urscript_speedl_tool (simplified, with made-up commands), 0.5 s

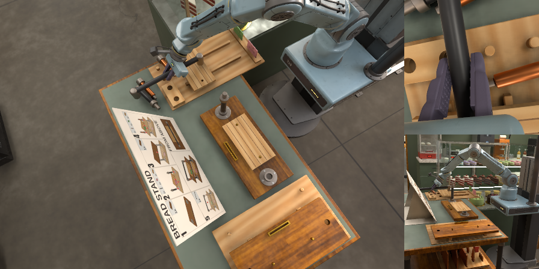R -184 779 527, -57 76 -30, -48 -2 87, 20. Base. Camera 853, -5 95 32, 100 5 0

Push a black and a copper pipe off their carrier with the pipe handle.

speedl(in_tool([0.007, 0.001, -0.015, 0.00, 0.10, 0.01]), a=5)
rq_move(255)
set_base([0.000, 0.000, 0.000])
